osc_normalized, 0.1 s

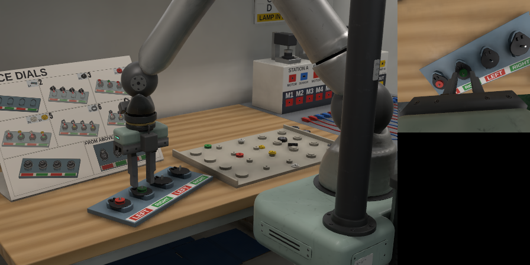R 377 299 52, 1 1 -100, -2 -100 -1, 30. Base. Camera -608 863 507, 77 -56 -29, -59 -81 0

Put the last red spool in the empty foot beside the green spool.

[0.020, -0.091, 0.055, 0.000, 0.000, 0.000, 0.46, 0.000, 0.000, 0.000]
